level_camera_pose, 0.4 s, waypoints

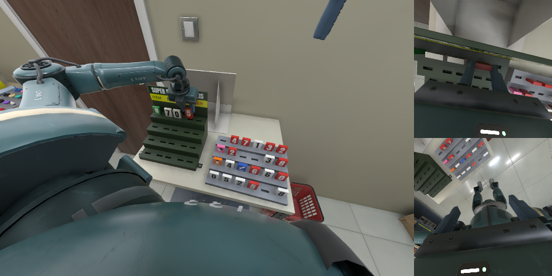R 158 20 126, 0 100 0, 80 0 -60, 110. L -85 368 518, 8 94 32, 97 0 -24, 35. Base. Head 37 47. Camera 559, 0 73 68, 100 0 0
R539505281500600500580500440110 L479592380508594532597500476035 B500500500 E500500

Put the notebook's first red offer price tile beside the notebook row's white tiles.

L479593379509594533597499476000 E499499
